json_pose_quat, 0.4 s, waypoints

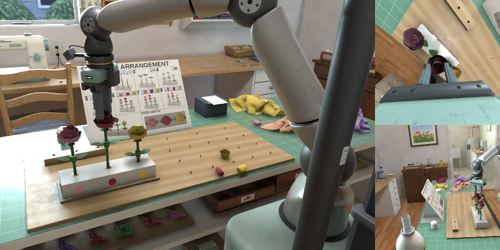R 425 407 232, 0 0 -100, 76 -65 0, 33. Camera -359 564 526, 82 -43 -39, -45 -89 3
{"arm": {"position": [0.425, 0.407, 0.232], "rotation": [0.001, 0.908, 0.420, 0.002], "gripper": 0.033}}

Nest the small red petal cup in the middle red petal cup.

{"arm": {"position": [0.425, 0.407, 0.231], "gripper": 0.048}}
